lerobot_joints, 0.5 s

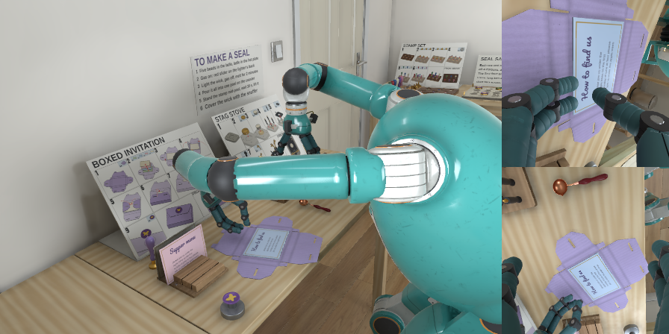R joints 123 56 -65 124 109 -95 -59, 370 -63 189, 0 1 -100, -91 41 0, 126, tips 0 -75 146, 12 74 147, -12 74 147. L joints 110 40 -83 61 123 -107 51, 488 103 56, -64 -3 -77, -76 -6 64, 14, tips 0 16 145, 12 -15 147, -12 -15 146. Torso joints 366. Base. Camera 65 953 607, 38 -85 -37, -92 -38 -7
{"right_j1.pos": 122.8, "right_j2.pos": 56.5, "right_j3.pos": -65.0, "right_j4.pos": 124.0, "right_j5.pos": 108.6, "right_j6.pos": -94.7, "right_j7.pos": -58.8, "right_grip.pos": 100, "right_thumb_x.pos": 0.0, "right_thumb_y.pos": -74.9, "right_thumb_z.pos": 145.5, "right_index_x.pos": 11.5, "right_index_y.pos": 74.1, "right_index_z.pos": 146.6, "right_middle_x.pos": -11.5, "right_middle_y.pos": 73.9, "right_middle_z.pos": 146.6, "left_j1.pos": 110.1, "left_j2.pos": 40.1, "left_j3.pos": -82.9, "left_j4.pos": 61.1, "left_j5.pos": 122.8, "left_j6.pos": -106.8, "left_j7.pos": 50.9, "left_grip.pos": 11, "left_thumb_x.pos": 0.0, "left_thumb_y.pos": 15.8, "left_thumb_z.pos": 145.3, "left_index_x.pos": 11.5, "left_index_y.pos": -15.0, "left_index_z.pos": 146.5, "left_middle_x.pos": -11.5, "left_middle_y.pos": -14.8, "left_middle_z.pos": 146.4, "t1.pos": 366.3, "forward.pos": 0.0, "left.pos": 0.0, "turn_left.pos": 0.0}

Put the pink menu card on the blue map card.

{"right_j1.pos": 122.6, "right_j2.pos": 56.4, "right_j3.pos": -65.2, "right_j4.pos": 124.0, "right_j5.pos": 108.4, "right_j6.pos": -94.6, "right_j7.pos": -58.9, "right_grip.pos": 100, "right_thumb_x.pos": 0.0, "right_thumb_y.pos": -74.9, "right_thumb_z.pos": 145.6, "right_index_x.pos": 11.5, "right_index_y.pos": 73.6, "right_index_z.pos": 146.8, "right_middle_x.pos": -11.5, "right_middle_y.pos": 73.6, "right_middle_z.pos": 146.8, "left_j1.pos": 118.0, "left_j2.pos": 49.6, "left_j3.pos": -84.4, "left_j4.pos": 72.7, "left_j5.pos": 124.8, "left_j6.pos": -106.1, "left_j7.pos": 51.7, "left_grip.pos": 11, "left_thumb_x.pos": 0.0, "left_thumb_y.pos": 16.0, "left_thumb_z.pos": 145.2, "left_index_x.pos": 11.5, "left_index_y.pos": -14.4, "left_index_z.pos": 146.4, "left_middle_x.pos": -11.5, "left_middle_y.pos": -15.1, "left_middle_z.pos": 146.4, "t1.pos": 367.8, "forward.pos": -0.2, "left.pos": 0.1, "turn_left.pos": 0.0}
